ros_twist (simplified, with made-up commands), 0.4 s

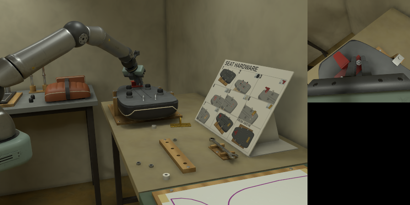R 853 123 122, 62 23 -75, 35 -94 1, 12. Base. Camera -273 -1050 418, 70 67 -25, 68 -73 -4

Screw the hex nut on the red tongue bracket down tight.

twist: {linear: {x: 0.001, y: -0.003, z: 0.002}, angular: {x: -0.01, y: -0.02, z: -1.35}}
gripper: {position: 0.000}
cmd_vel: {linear: {x: 0.000, y: 0.000}, angular: {z: 0.000}}
